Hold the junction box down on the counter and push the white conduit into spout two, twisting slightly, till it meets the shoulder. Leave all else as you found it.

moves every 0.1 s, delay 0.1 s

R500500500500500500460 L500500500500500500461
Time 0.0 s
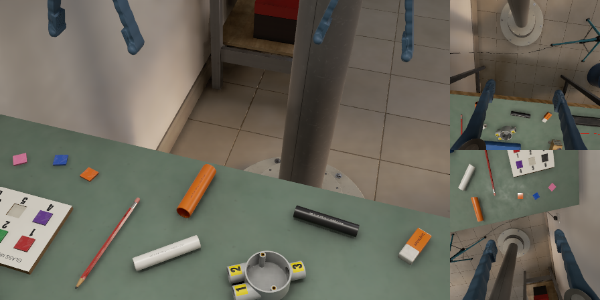C546 R449608412500600500406500535124e421557490 L554614416500600500594500466124e634568399

R502501496500501500460 L498502493501497501500
R505503491499502501460 L494504483502493501500
R510506483499503501500 L490507469503487503500
R514508476498504502460 L486509458504482504500
R517510471498505502460 L484511452504479505500
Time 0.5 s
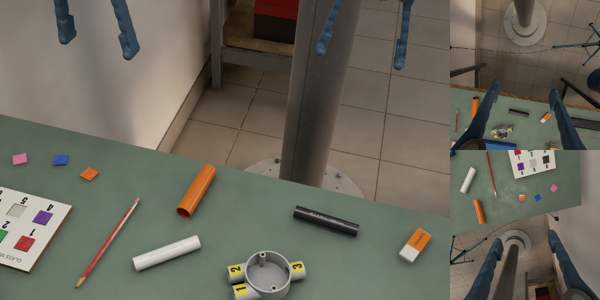C546 R452610407499600499407499538084e424557486 L551616406497600504598504480085e634570399

R518510469497506503462 L483512449504477505500e495517500
R518511469497506503500 L483513450504477505500e492518500
R518511470496507503500 L484513451504477505500e490518500
R518511470496507502500 L485513453504477505500e489517500
R517511469496507502500 L484512455505476505500
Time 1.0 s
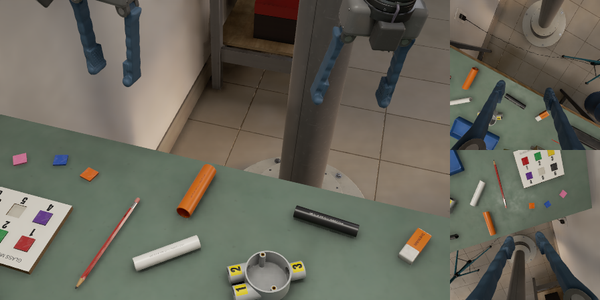C546 R459614395495600496411497546046e431558475 L545621388489599509599510509085e631576399

R517512469497506503500 L484512457505476505500
R517512469497507503500 L485512459504476505500
R517513470496507503500 L486513460504477505500
R517513470496508503500 L486512462504477505500
R517514470496508503500 L487512464504476505500
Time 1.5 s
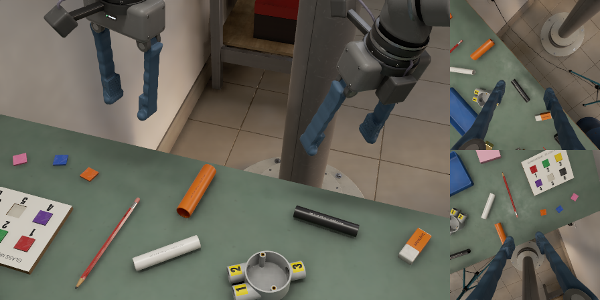C546 R466619381490599492417496555046e440560465 L538626369479597511588514545085e625581399

R517514469496508503500 L487512466504476505500
R516514470496508504500 L488512468504476505500e486517502
R516514470495508504500 L488512469504477505500
R515515471495509504500 L488512471504477505500
R515516471495509504500 L489512472504476505500
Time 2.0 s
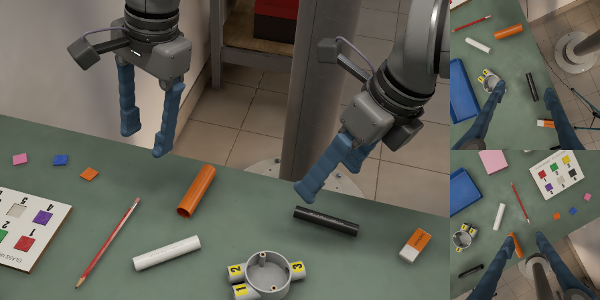C546 R473625369484598489424495565046e451563455 L533631356469595509568515572085e619587399

R514517471495510504500 L489512475505476505500
R514517471495510504500 L490512476505476505500
R513518473495511505500 L491512478504477505500
R512518475494511505500 L491512480504477505500
R510518477494511505500 L492512482504477505500
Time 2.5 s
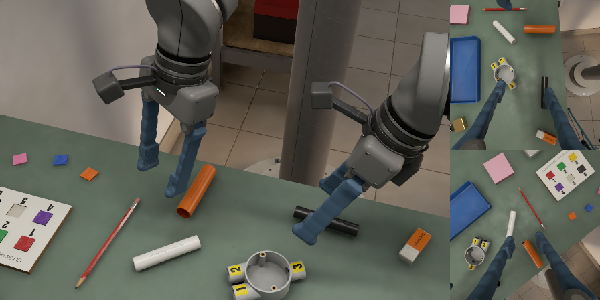C546 R478632358476596486436495576046e465567447 L529636347461592504539512591085e615592400

R508518479494511505500 L492511483505476505500
R507518482495511504500 L493512485505476505500e495518506
R506518484495511504500 L493511487505476505500e496519507
R504518486495510505500 L494512489505477505500
R502518488495510505500 L495511490504477505500
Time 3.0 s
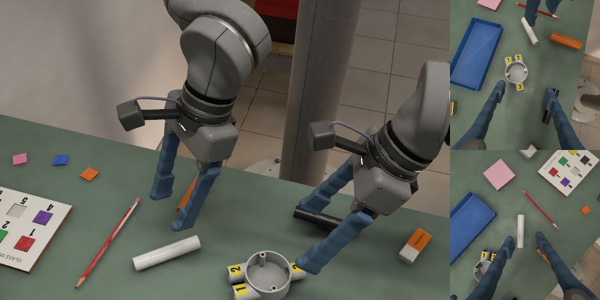C546 R481640351468593484448497586046e479571442 L526641342454589497506506600085e613599403

R501517490495510505500 L495511492504478504500e504513505
R499515493495510504500 L496510494504480504500e506511504
R499513495496508503500 L497508496503483503500
R498511497497506503500 L498507498503486503500
R499507498498504502500 L498505499502491502500
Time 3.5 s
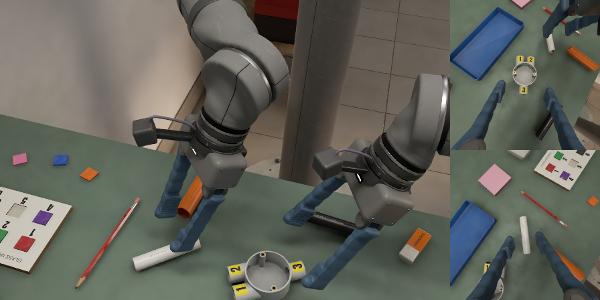C546 R480645349462591483459499591046e487575440 L525644340452587490482501598085e614603404

hold
L500501500500498501500
hold
hold
hold
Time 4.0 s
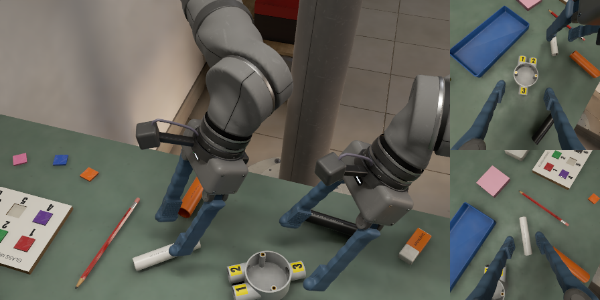C546 R480646348461590483460500592046e489576440 L525645339451586488477500597085e615605405

R498505500 L496504498
R497510499 L493509497
R496517499 L488516496
R495521498 L485520496
R495521498 L485521496
R496520497 L486520496
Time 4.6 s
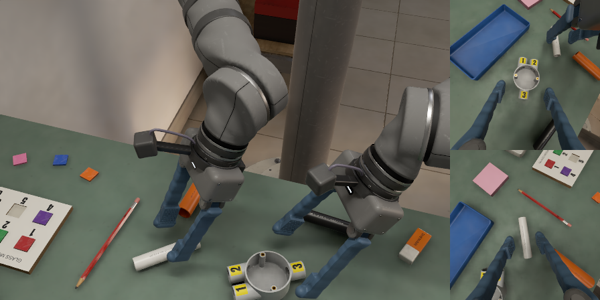C546 R479652348461590483460500592046e492580440 L520651338451586489477500597085e609606406

R497517498 L489516497
R498513498 L491512498
L495508499
hold
R500502500
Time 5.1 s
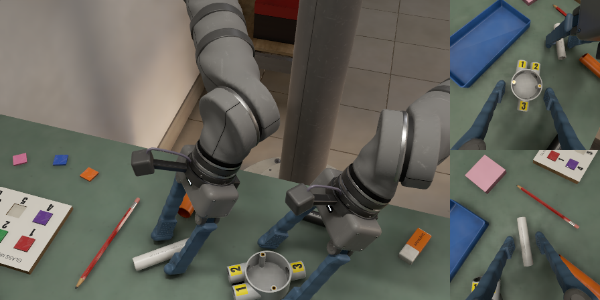C546 R478657347461590483460500592045e497583440 L517655337451586489477500597085e605606406

hold
hold
hold
R500502500500500500490 L500500500500500499460
R500502500500500500490 L500500500500500499460
R500502500500500500490 L499500500500500500460
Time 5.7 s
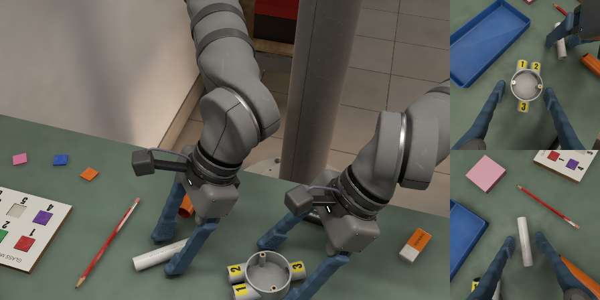C546 R478657347461590483460500592038e497583440 L517655337451587488477500597085e605606406

R499502501500500500462
L500500500500500500460
L500500500500500500460
L500500500500500500490
L500500499500500500490
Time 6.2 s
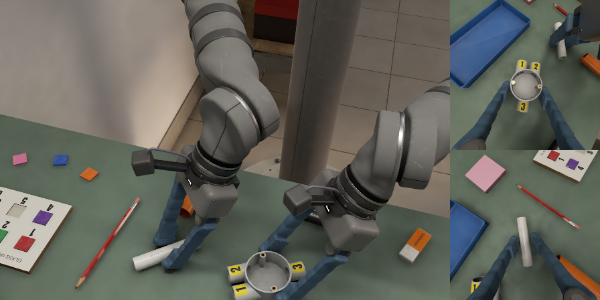C546 R478657347461590483460500592019e496583440 L517655337451587488477500597062e605606406

L500500500500500500490
hold
R500497500 L500499500
R500490500 L500497500
R500483500 L500496499
R500479500
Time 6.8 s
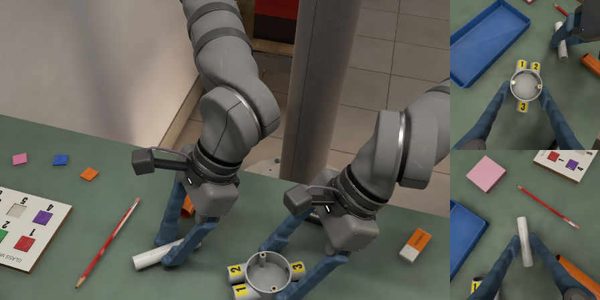C546 R478654347461590483460500592018e493582440 L517655337451587488477500597062e605606406

R500482500
hold
hold
hold
hold
R502499500500495500500 L500500501500501500500
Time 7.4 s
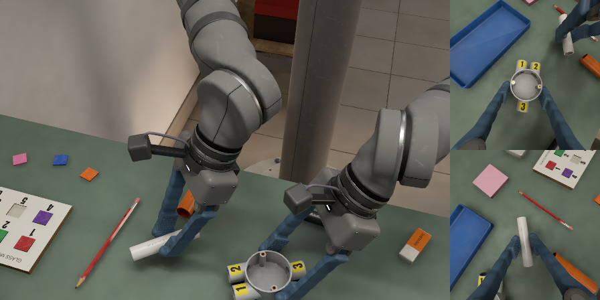C546 R478650347461590483460500592018e491579440 L517655337451587488477500597062e605606406

R503499501500490500500 L500500501500502500500
R505498501500484500500 L501499501500504500500
R506498503500480500500e457492509 L501499501500505500500
R508497503500477500500 L502499501500506500500
R508497504500476500500 L502499501500507500500
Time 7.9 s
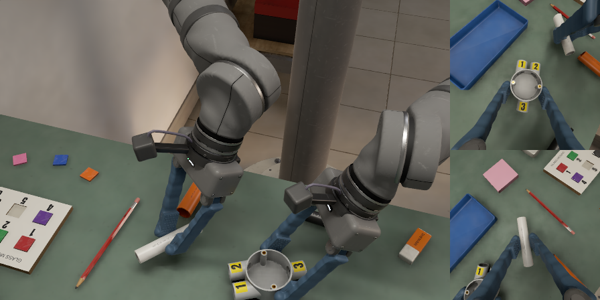C546 R480649348465590473439500579018e477577443 L517654338451587491483500599062e605605406

R508498504501475499500 L503499501500507500500
R508499504501475499500 L503499502500507500500
R509499504500475499500 L504499502500507500500
R509499504500476499500 L504499502500507500500
R510499504500476500500 L505499502501507500500
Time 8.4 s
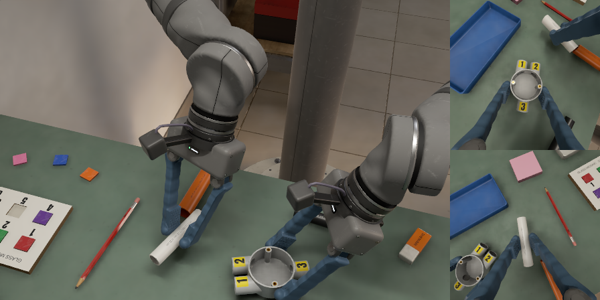C546 R483649349476590464417500556018e464577448 L519654338450587496492500600062e605603405

R510499504500476500500 L505499503501507500500
R510499504500475500500 L506500503500507500500
R509500505500475500500e480501511 L506500503500507500500
R509500505500475499500 L506500503500506500500
R509500505500476499500 L506500503500506500500
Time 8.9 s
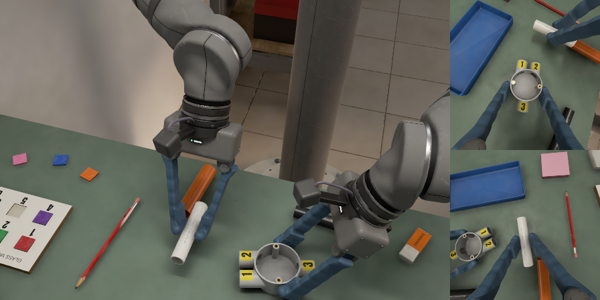C546 R487649351489590458403500524018e456577452 L521654339450587501502500600062e605601404

R510500505500476499500 L506500503500507500500
R511500505500476500500 L507500503500507500500
R510501505500475500500 L507500503500507500500
R510502505500475500500 L507500503500507500500
R509502505500475500500 L506501503500507500500
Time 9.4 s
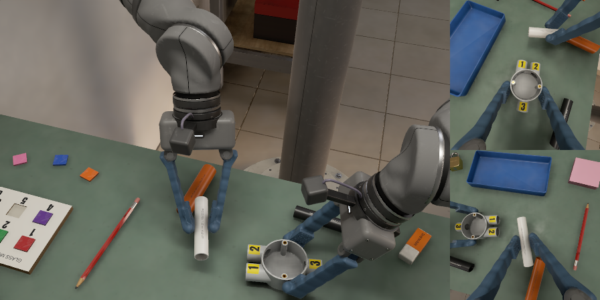C546 R491649353504590457401500490018e451580456 L524654340450587505512500599062e606600404

R509502505500476500500 L506501503501507500500
R509502505500476500500 L506501503501506500500
R510503505500476499500 L506500503500506500500
R509503505500475499500 L506500503500507500500
R508504505500475500500 L506500503500507500500
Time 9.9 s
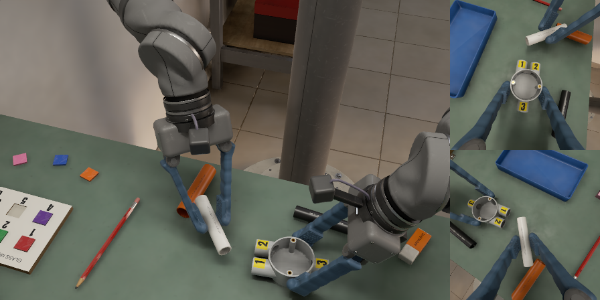C546 R495650356521590462412500453018e450584457 L526654342451587511522500598062e606599403

R508504505500475500500 L506501503500507500500
R508504505500476500500 L505502503500507499500
R508504505500476500500 L505502503500507499500
R508505505500476500500 L504501502500507500500
R507505504500476500500 L504501502500507500500
